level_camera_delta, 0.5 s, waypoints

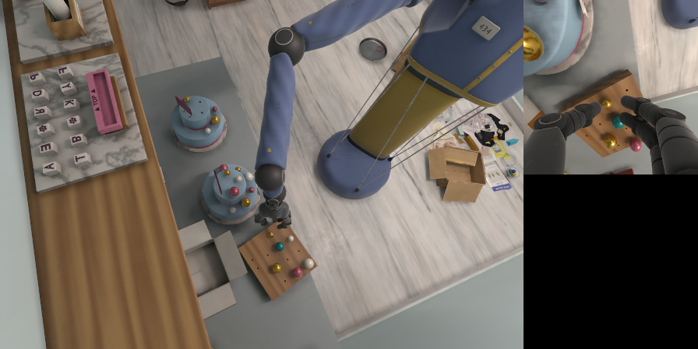R 129 1122 187, 9 97 -22, 100 -8 4, 30, tips 0 -27 177, 15 26 178, -15 26 178. Base. Camera 1262, 7 94 33, 100 -7 0

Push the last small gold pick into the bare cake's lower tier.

R494513471500500500501t500500500i500500500m500500500 B500500500
